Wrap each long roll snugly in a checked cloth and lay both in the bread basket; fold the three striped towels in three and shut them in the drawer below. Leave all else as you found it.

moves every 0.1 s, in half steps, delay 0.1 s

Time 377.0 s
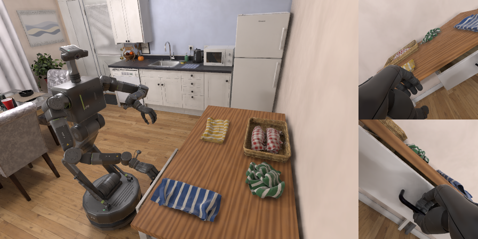C528 R446725481546587480581450469000t516550621i521562624m505561624r488565621l473563609e329675482 L436670564528594479413534536032t515476624i521430626m504430625r488429621l473428609e407643662

R473496509t503526484m500492497l501495499
hold
hold
hold
R477496508
R464496513
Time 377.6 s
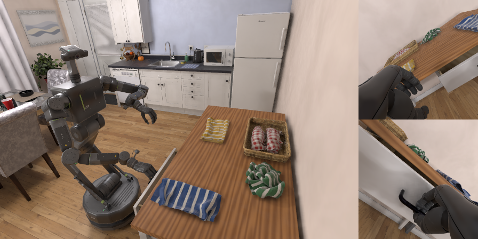C528 R444725482546587480581450469000t516550621i521562624m505561625r488565621l473563609e326676482 L436670564528594479413534536032t515476624i521430626m504430625r488429621l473428609e407643661

R448496520e459510489
R440496523e452510490
R435496526e448510490
R437496525e447510494
R437496525i499479491m500491496l501496499e448508496
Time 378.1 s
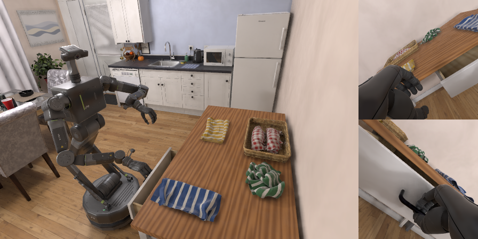C528 R433725487546587480581450469000t516550621i521562624m505561625r488565621l473563609e316678479 L436670564528594479413534536032t515476624i521430626m504430625r488429621l473428610e407643661

R437496525e448506496
R435496526e448506496
R436496523e449506498
R438496522e452504499
R445496519t503525485i502478491m500492496l501497500e456502499
